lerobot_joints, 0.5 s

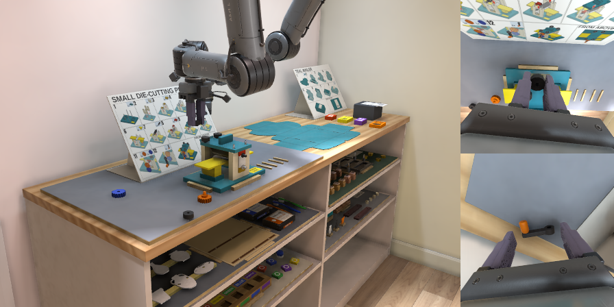R joints 24 2 -3 49 -17 -74 -24, 533 -222 897, -3 3 -100, -66 75 4, 79. L joints -11 -6 -16 107 -49 -102 -124, 315 59 1017, 0 0 -100, -14 -99 0, 25. Torso joints 774. Base. Camera -578 988 1307, 60 -74 -30, -78 -63 0
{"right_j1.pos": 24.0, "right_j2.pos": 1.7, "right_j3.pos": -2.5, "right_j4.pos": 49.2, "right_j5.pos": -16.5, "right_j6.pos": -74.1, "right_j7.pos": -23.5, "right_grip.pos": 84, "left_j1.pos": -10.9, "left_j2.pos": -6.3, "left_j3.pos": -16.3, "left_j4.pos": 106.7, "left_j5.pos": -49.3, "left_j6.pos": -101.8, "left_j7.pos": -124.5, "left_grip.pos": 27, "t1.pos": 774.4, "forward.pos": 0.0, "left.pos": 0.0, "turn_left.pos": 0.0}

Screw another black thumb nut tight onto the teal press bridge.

{"right_j1.pos": 23.6, "right_j2.pos": 1.7, "right_j3.pos": -2.5, "right_j4.pos": 49.6, "right_j5.pos": -16.6, "right_j6.pos": -74.3, "right_j7.pos": -23.5, "right_grip.pos": 84, "left_j1.pos": -11.3, "left_j2.pos": -6.1, "left_j3.pos": -16.6, "left_j4.pos": 107.0, "left_j5.pos": -49.2, "left_j6.pos": -101.8, "left_j7.pos": -124.2, "left_grip.pos": 0, "t1.pos": 774.4, "forward.pos": -24.1, "left.pos": -6.8, "turn_left.pos": 0.0}
